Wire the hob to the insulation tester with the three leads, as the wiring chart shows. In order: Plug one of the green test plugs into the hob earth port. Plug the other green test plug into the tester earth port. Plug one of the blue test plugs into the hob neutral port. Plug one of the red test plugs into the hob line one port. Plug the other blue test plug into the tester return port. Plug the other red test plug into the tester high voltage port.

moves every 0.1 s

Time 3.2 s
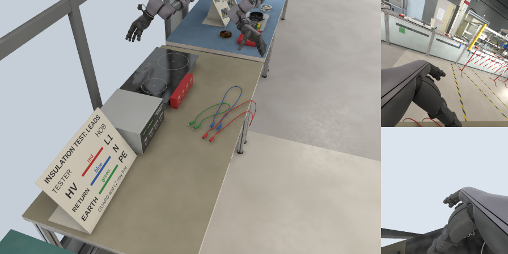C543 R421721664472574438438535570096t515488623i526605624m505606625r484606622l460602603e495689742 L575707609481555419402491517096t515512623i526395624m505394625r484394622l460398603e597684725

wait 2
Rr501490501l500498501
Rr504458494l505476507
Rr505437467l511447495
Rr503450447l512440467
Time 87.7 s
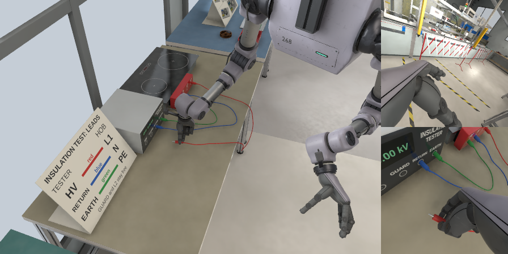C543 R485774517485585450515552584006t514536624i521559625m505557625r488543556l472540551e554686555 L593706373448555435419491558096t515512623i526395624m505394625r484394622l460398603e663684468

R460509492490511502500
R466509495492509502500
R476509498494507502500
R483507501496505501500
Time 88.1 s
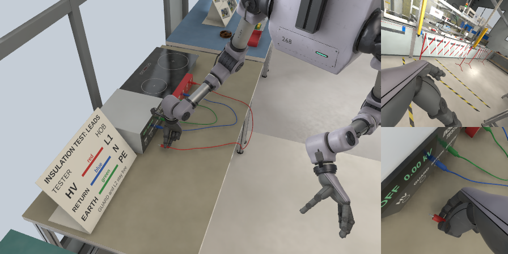C543 R470777514476578442525563574006t514537624i521559626m505557625r488543556l472540551e542686552 L593706373448555435419492558096t515512623i526395624m505394625r484394622l460398603e663684468

R492504502
R497501501500501501500t504524490i499487495m500488494
Rt503520493i499489496m500490496
hold
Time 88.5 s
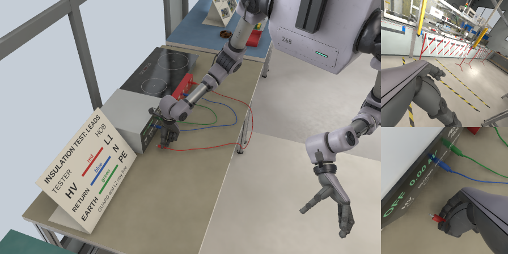C543 R467778515473577441526564572006t514536624i521559626m505557625r488543556l472540551e541686551 L593707373448555435419492558096t515512623i526395624m505394625r484394622l460398603e663684468

hold
hold
hold
hold
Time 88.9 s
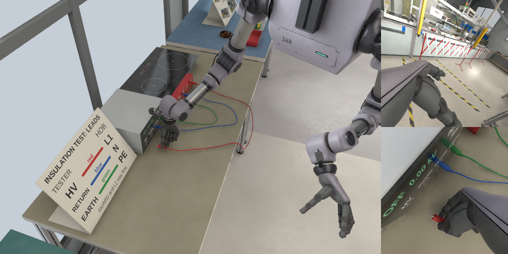C543 R467778515473577441526564572007t514536625i521559626m505557626r488543556l472540551e541686551 L593707373448555435419492558096t515512623i526395624m505394625r484394622l460398603e663684468

R491499502499502497500
R483498505498505494500
R478498507498504495500t503522492i499488496m500489495
R482499506499502497500t503521492i499489496m500490495
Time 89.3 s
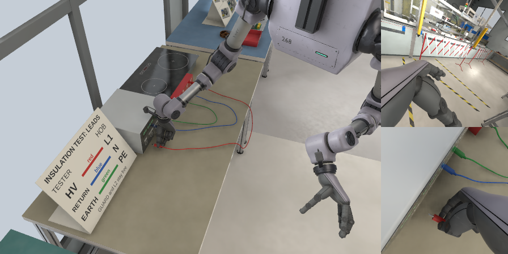C543 R462778517475577441533564569007t514536625i521559626m505557625r488543556l472540551e534685550 L593707373448555435419491558096t515512623i526395624m505394625r484394622l460398603e663684468

R486500505
R488499505
R489500504
R489500504
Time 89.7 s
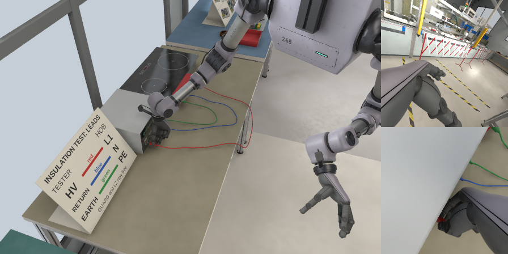C543 R457778519476577441534564569007t514536625i521558626m505557625r488543556l472540551e529684549 L593707373448555435419491558096t515512623i526395624m505394625r484394622l460398603e663684468

R489499503
R491498502502500500500
R490496501508500498500t503523491i499487496m500488495
R489495499514500496500t504526489i499486495m500487494
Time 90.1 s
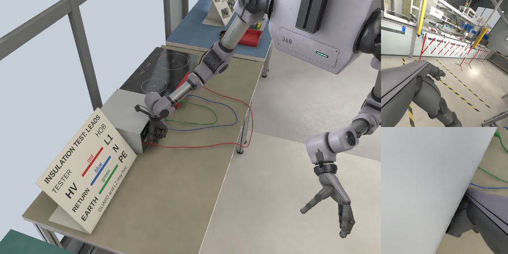C543 R454778520477580444535560572006t514536625i521558626m505557625r488543556l472540551e526684546 L593707373448555435419492558096t515512623i526395624m505394625r484394622l460398603e663684469

R490495497517500495500t505528488i499485494m500486493
R489495497519500495500
R489495497519501496500t505528488
R488495497519500496500
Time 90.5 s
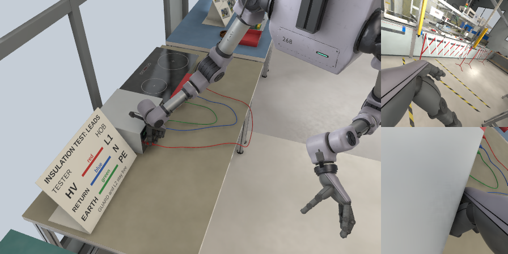C543 R453778519484591463539540583006t513537624i521558626m505557626r488543556l472540551e520684531 L594707373448555435419492558096t515512623i526395624m505394625r484394622l460398603e663684469

R487495498519500496500
R487495498517500496500
R490496499507500499500
R491496502494500504500
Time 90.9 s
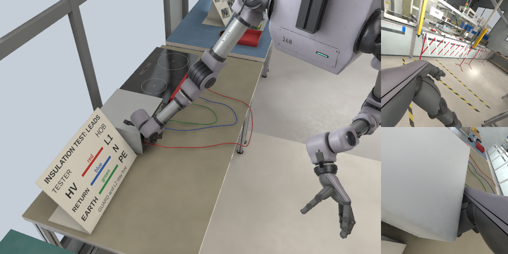C543 R452778519492598485542517589006t513537624i521559626m505558626r488543556l472540551e511679514 L593706373448555435419492558096t515512623i526395624m505394625r484394622l460398603e663684469

R492496504491499506500
R492496503494499504500
hold
hold
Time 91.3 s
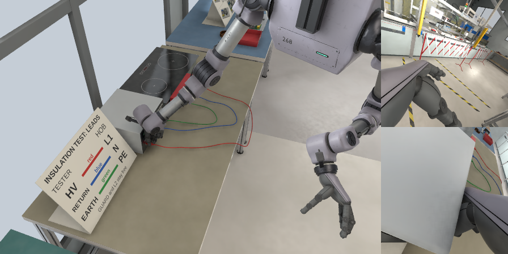C543 R452778519488596476541527587006t513537624i521559626m505558626r488543556l472540551e516682522 L593707373448555435419492558096t515512623i526395624m505394625r484394622l460398603e663684468

R496498501t504525490i499486495m500486494
R499499500500500501500t502511496i499493498m500494497
R500500500500500500500t499500500i500501500m500501500
Rt499500500
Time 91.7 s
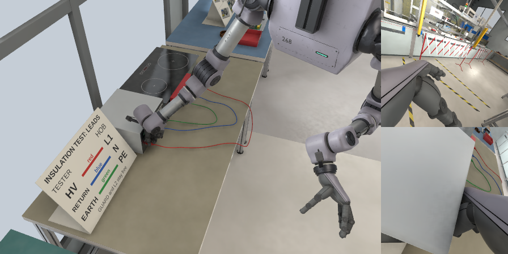C543 R452778519488596475541527587008t514536625i522560626m505558626r488543556l472540551e517682523 L593707373448555435419492558096t515512623i526395624m505394625r484394622l460398603e663684468

Rt500500499i500501500m500501500
R500499500t500500499m500501500
R504491501t500499500i500502500m500502500
R509482501499499501500t500494500i501505499m500505499r500499502l500499501
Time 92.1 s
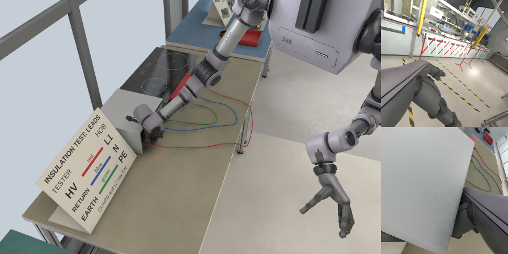C543 R453776519488596475541527587011t513535624i522561626m505560626r488543556l472540551e518683525 L593707373448555435419491558096t515512623i526395624m505394625r484394622l460398603e663684468

R519474499498499502500t501491500i501508499m500508499r500499505l500499504
R527468495496499502500t501490500i501509500m500509500r500499505l500499504
R530462490494498504500t501490500i501509500m500510500r500499506l500499505
R529461488491497505500t501490500i501510500m500510500r500499505l500499504
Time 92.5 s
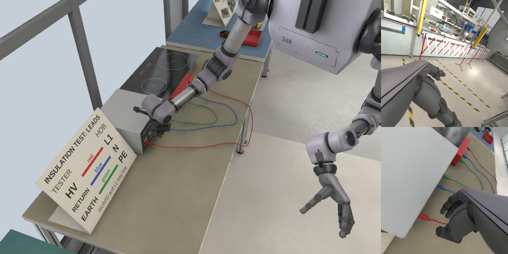C543 R462763517484594471538533586032t514524624i523572626m505571625r489541561l473539556e531687541 L593707373448555435419491558096t515512623i526395624m505394625r484394622l460398603e663684468

R527472489490496506500t501492500i501507500r500499504l500499504
R522488492490497505500i500503500
R518500493491498504500r500500501
R513506495494498503500r500500501
